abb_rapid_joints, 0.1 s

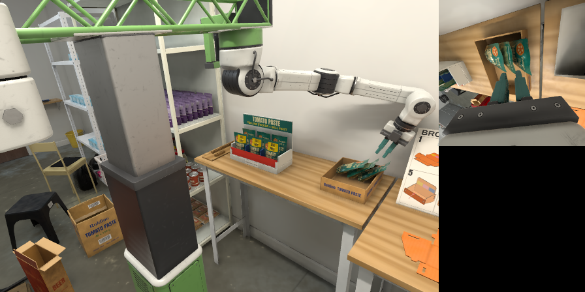R joints 17 81 99 55 -81 -99 109, 742 -367 166, 1 39 -92, -2 -92 -39, 18. Torso joints 563. Base. Camera -354 -544 631, 65 66 -38, 68 -73 -9
MoveAbsJ [16.8,81.4,99.2,54.7,-81.1,-99.3,108.7], vmax, fine, tool0;
g_MoveTo 18.0;
Set_torso [563.3];
Set_base [0.0,0.0,0.0];

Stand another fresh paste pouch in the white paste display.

MoveAbsJ [16.9,80.8,99.4,53.2,-80.4,-98.6,109.9], vmax, fine, tool0;
Set_base [0.1,-0.1,0.0];
